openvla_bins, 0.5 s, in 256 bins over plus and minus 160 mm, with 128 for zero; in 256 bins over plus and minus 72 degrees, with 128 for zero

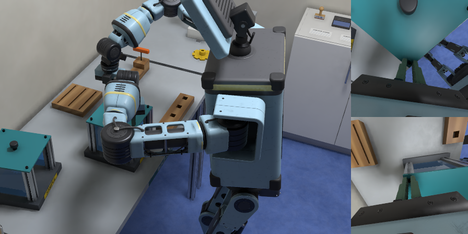R -255 -90 1934, -3 79 62, 95 21 -21, 9. L -168 39 1769, -3 78 62, 99 -8 14, 16. Base. Camera 1325, 3 -78 -62

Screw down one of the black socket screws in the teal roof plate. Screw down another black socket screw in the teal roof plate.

128 128 128 129 101 107 54 128 128 128 131 60 74 39 128 128 128
